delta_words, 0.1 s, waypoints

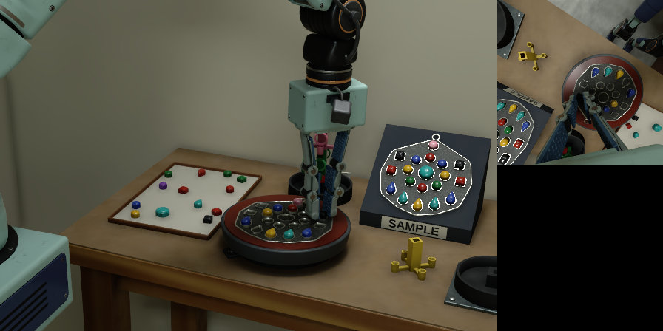R 115 508 1101, 0 100 -1, -92 0 -39, 16. Base. Camera 575, 1 38 93, 100 -2 0

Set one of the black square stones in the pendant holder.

R right 0 tipaway 0 open 7 B501500501
